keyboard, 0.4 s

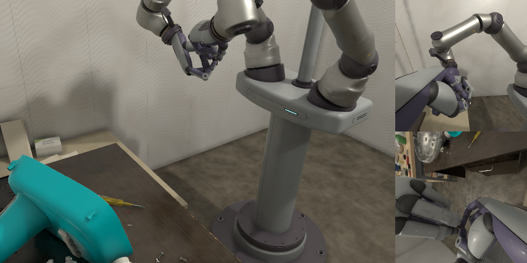R 83 340 1000, 99 4 -12, -10 85 -51, 0, tips 18 42 112, 24 57 114, 6 32 79, -11 28 71. L 64 310 981, 25 81 53, 78 15 -61, 8, tips 16 -38 137, 23 -61 138, 6 -64 138, -11 -28 74. Camera 1340, 3 49 87, 100 -5 0

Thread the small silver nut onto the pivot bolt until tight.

L> a2 w1 k11 q35 l23 z9 thumb 0 1 0 index 1 -3 0 middle 0 -2 0 ring 0 -2 12
